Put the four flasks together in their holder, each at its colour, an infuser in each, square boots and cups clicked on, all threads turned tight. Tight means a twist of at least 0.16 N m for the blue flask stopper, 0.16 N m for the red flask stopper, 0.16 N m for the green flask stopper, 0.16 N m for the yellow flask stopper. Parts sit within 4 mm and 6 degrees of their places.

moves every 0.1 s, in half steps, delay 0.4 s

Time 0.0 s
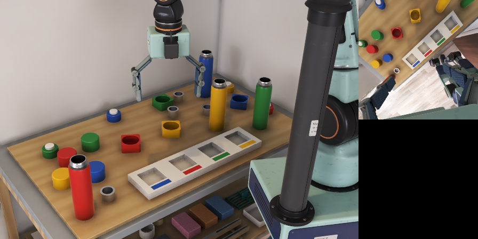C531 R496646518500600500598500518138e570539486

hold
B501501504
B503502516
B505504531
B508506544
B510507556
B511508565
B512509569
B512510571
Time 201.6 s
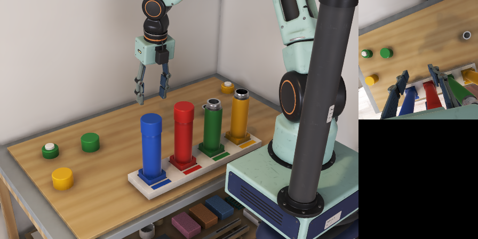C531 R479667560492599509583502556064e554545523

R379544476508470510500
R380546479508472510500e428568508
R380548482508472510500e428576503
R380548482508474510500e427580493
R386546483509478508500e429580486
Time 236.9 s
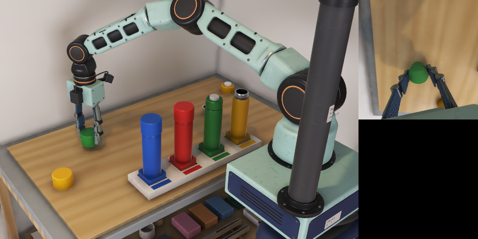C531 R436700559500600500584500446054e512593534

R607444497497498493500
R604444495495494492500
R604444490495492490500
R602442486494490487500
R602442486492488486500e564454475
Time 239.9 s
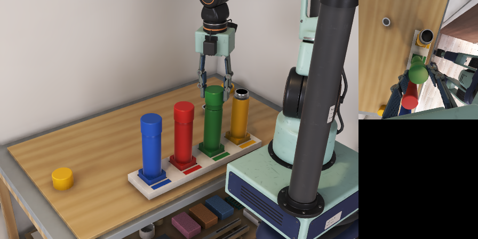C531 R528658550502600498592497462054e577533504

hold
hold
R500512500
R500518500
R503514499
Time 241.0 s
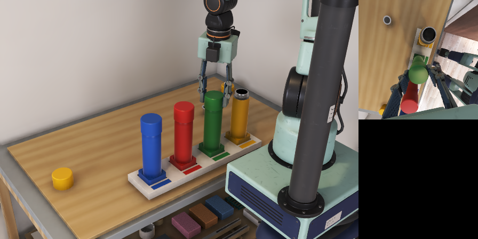C531 R528662550499600499593501462054e578534506

R500482500
R500492500500498500500
R500498500
hold
R500500500
R500510500
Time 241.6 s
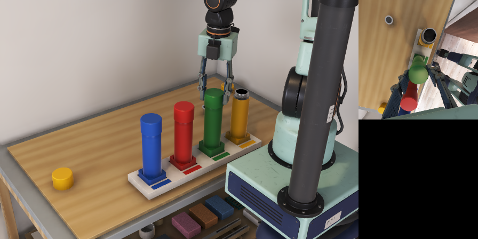C531 R528660550499600499594501465054e578533504

R500518500
R500514500
R500502500
hold
hold
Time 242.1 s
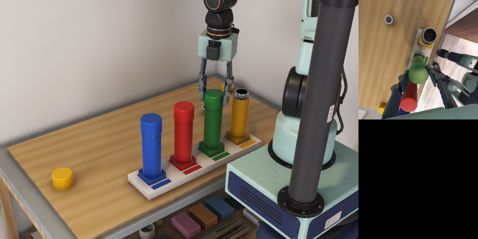C531 R528661550499600499594500465054e578533505

R500504500500500500514
hold
hold
hold
hold
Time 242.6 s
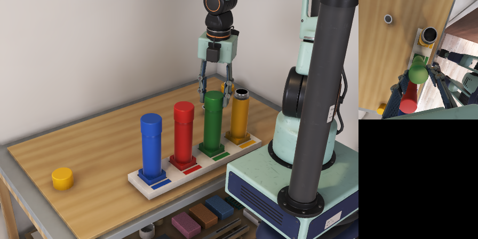C531 R528662550499600499594501465054e577533506

hold
R499486502
R499460502
R502446513e505488468
R501446529500498500500e511496486
R501470557500496500500
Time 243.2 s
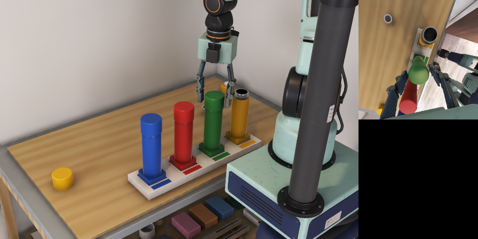C531 R528662550499600499594500465069e577534506

R501504587500496500500
R501540603498494499500
R499564607500494500500
R498578601502494501500
R498586597502494501500
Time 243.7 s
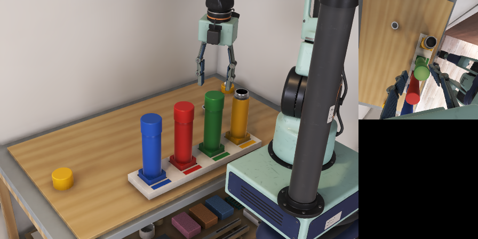C531 R528651557499600500594501466069e579533503

R497588594503494499500e493582589
R500590593503492499500
R500590593
R499590591503494502500
R500582577
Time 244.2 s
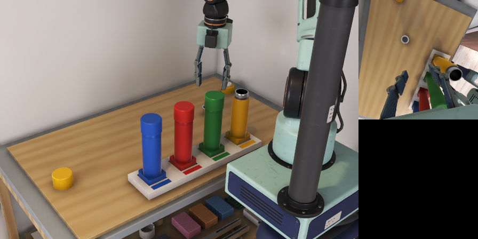C531 R528668585499600498596500471069e580551532

R502566555504498500500
R499542532504498500500
hold
R499504502
R500500500
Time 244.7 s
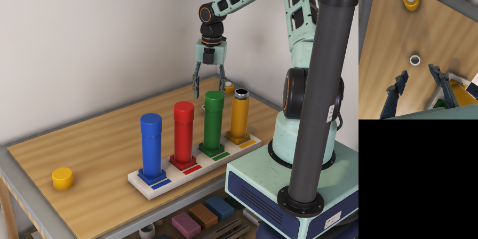C531 R528693608499600498597500477069e576576551

hold
R500506500500500500488e505508503
R500516500
R500522500
R499520502
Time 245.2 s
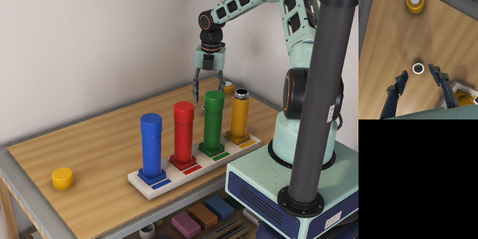C531 R528698612499600499597500478069e574581553

R500514500
R500506500
hold
hold
R500500500501500498479
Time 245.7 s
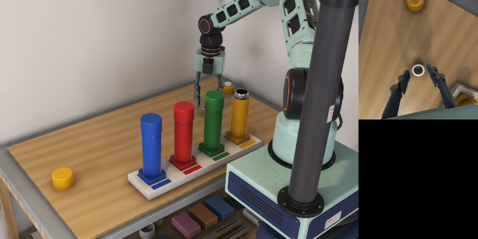C531 R528702612499600499597500477057e575583555

hold
hold
hold
hold
R500500500500500500495
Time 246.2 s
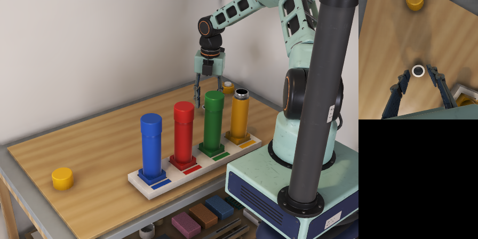C531 R528703612500600500597500478053e574584555

hold
hold
R500486500
R500464500
R506434490
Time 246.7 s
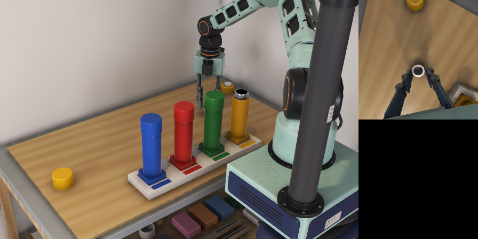C531 R528703612500600500597500478038e574584555

R514408473e528432465
R523396453503500499500e535414449
R534400436504500498500
R535408426504498498500
R535410423505498499500
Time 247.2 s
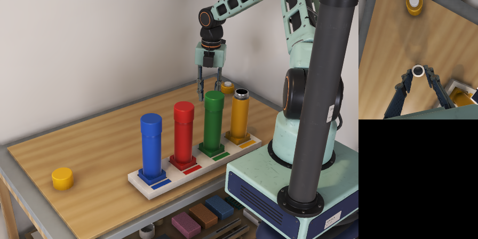C531 R529692611500600500597500478038e575578552

R534410420505500499500
R532412419507500497500e515418393
R534426413507500497500
R542450404504500498500
R537476410503500499500
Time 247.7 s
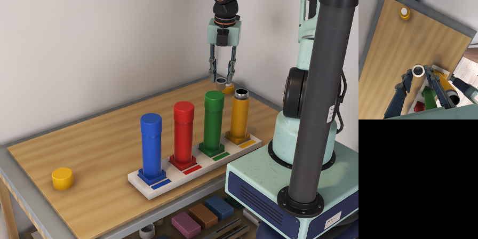C531 R538665593501600507598501478038e584551532

R532496428501500498500
R519506457
R508504484
hold
hold
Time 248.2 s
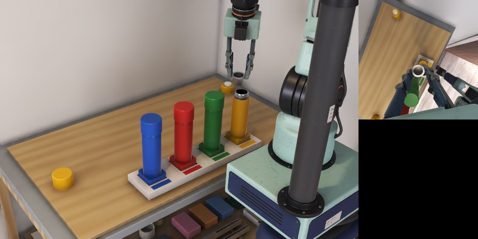C531 R547650569502599514598501479038e583531499

hold
R501512498
R499522497
R499520497
R499512497499500502500
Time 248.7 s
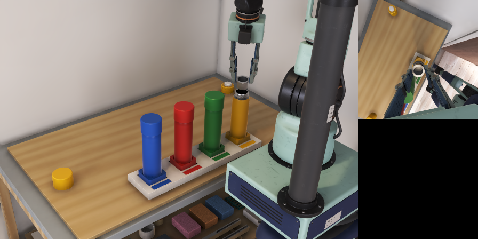C531 R549651566503599513598500479038e580529493

R501516503488500504500e534518544
R503524511478500505500e551534575
R504526512481500505500
R501522503489500503500
R498512499
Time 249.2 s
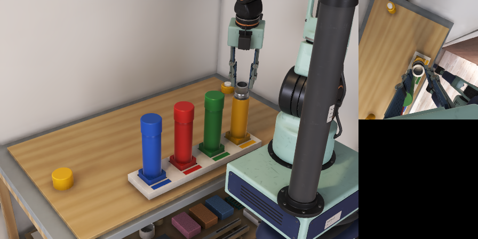C531 R549655565502599511598501479038e581530496

hold
hold
R500500500500500500526
hold
hold
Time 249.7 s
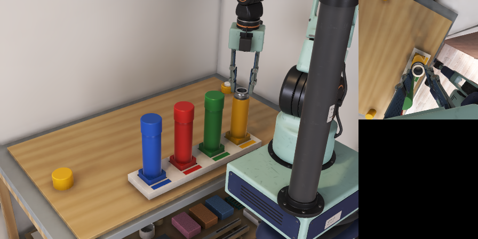C531 R550661566499600499598501479038e589537509

hold
hold
hold
R500498500
R500482500
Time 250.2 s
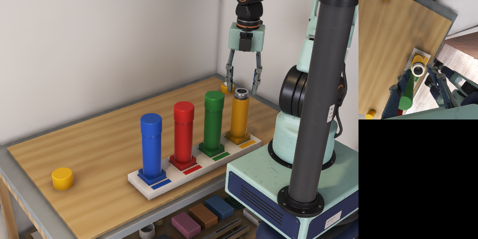C531 R550661566499600499598501479064e589536509

R500468504
R501486526503496499500
R499516553506492501500
R497540582511488502500
R498550601516484500500e515548572
R500554609521480501500
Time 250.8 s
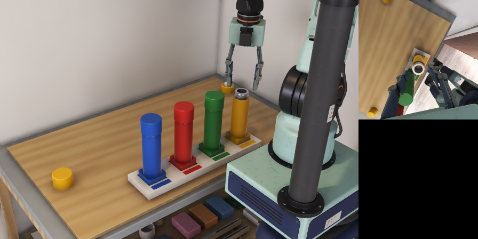C531 R550656567499600500598501479064e589535506

R499552614523478500500
R500548617524478498500
R499546618524480498500
R502548618522480499500e499560560
R500548617518484497500e498568562
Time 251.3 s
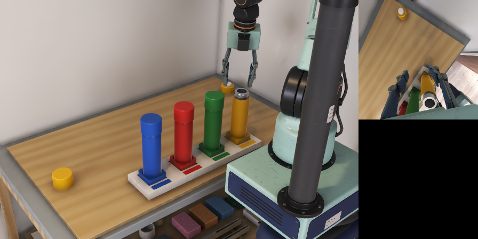C531 R549669592498599512600503494064e592546523

R501550615513490498500
R502550613
R505550613504500500500
R502548609
R501540584
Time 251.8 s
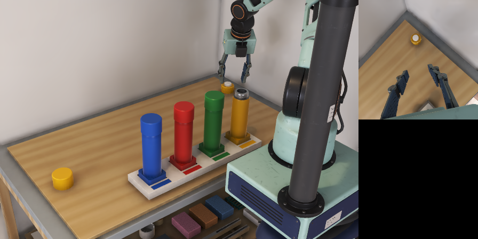C531 R549683624496596528599501511064e591563541

R500528558
R502514532
R500504512
hold
R500498500
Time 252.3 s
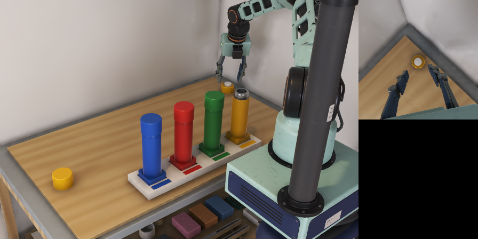C531 R550696650496596529599501512064e586589556

hold
hold
R500514507
R500528512
R499538513
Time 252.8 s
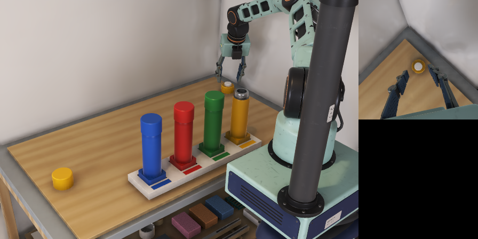C531 R550697653496595530599500512064e584593557

R499538513
R498534511
R500524507
R500512504
hold
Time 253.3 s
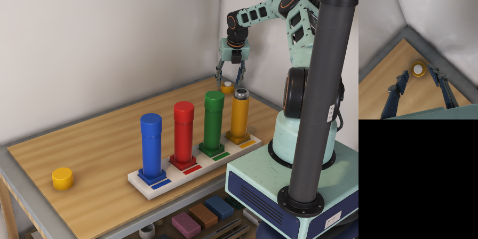C531 R550703655496595530599500512064e583599558

hold
hold
R500500500500500500478
hold
hold
hold
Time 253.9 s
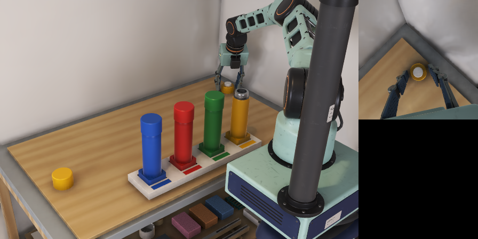C531 R550708656496595530599500512064e581604560

hold
hold
R500486500500500500492e508496498
R500462500500498500500
R502436485498488499500
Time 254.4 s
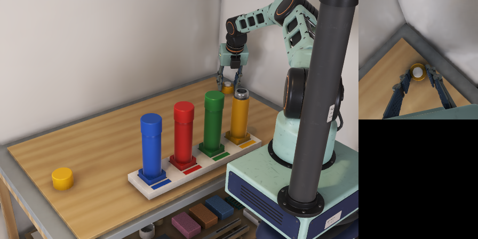C531 R550708656496595530599500512047e581604560

R501422456496470500500
R500418426493456500500
R502426403491446499500
R501436393490436501500e582440453
R500440391487432502500e579460454
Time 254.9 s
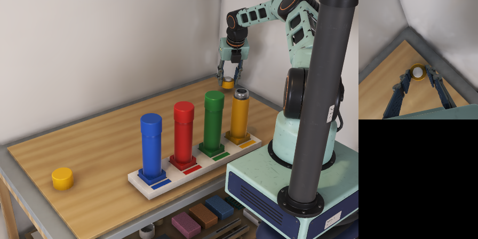C531 R550700655495595530599500516047e584599558

R500440391486430503500e571472456
R499442390486428503500e561482460
R497442389485426505500e555488463
R500444388484428507500e547492468
R500446388486430508500e541494471
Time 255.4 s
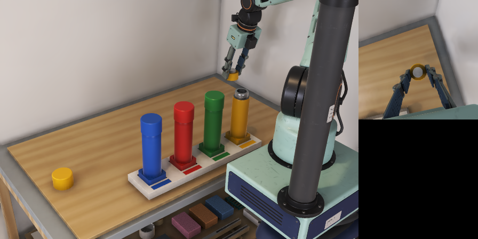C531 R550680630482597518578502563047e603579546

R499450385486432508500e535494472
R498456380486434508500e531494472
R498462380486440508500e529494471
R498472394489454507500e526498476
R499482420491468507500e521498480
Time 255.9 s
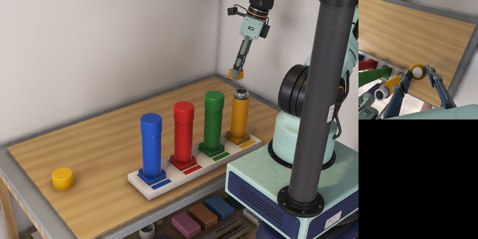C531 R550664601474596493522513597047e618574536

R499492448492482505500
hold
R500500496497498501500
hold
hold
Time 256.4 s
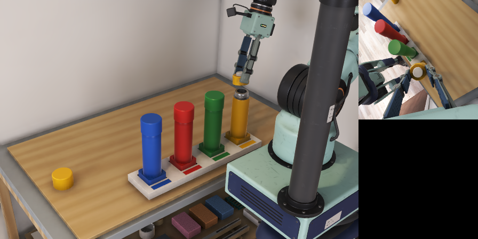C531 R550654572476593473474521594047e625571528

R500516500
R500528500
R500522496
R502508492503500499500
R503504490514500504500
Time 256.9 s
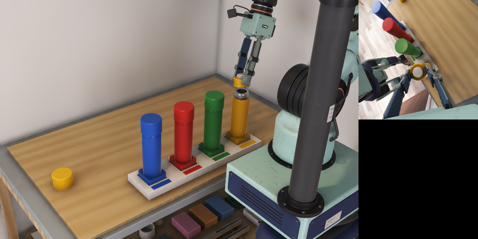C531 R550654569476592470471523593047e626571527

R502508492525500508500
R502510492527500509500
R501514494523500509500
R501514498513500505500
R501512498
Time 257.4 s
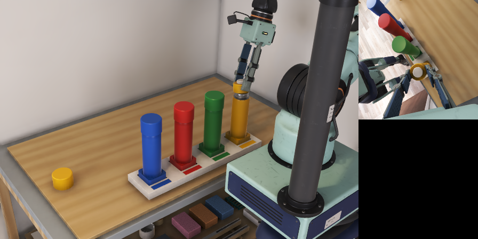C531 R550658568475593474470518594047e628571525

hold
hold
R501510503
hold
R497510501e505512508
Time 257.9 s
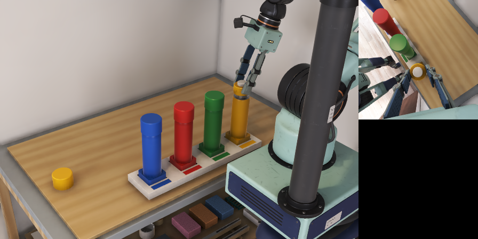C531 R550659567470595492470499595047e634568515

R497510498
R499510497
R502510497
R505510499
R503508502
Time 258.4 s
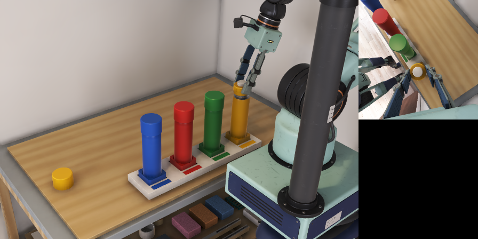C531 R550659567470595491470499595047e634569516

hold
R499510502
hold
R500510500
hold
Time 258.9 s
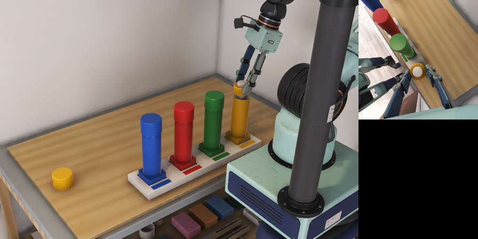C531 R551659567469595492470499595047e634569516

R501508498
hold
hold
R500510500498500499510
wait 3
R500498500502496501500
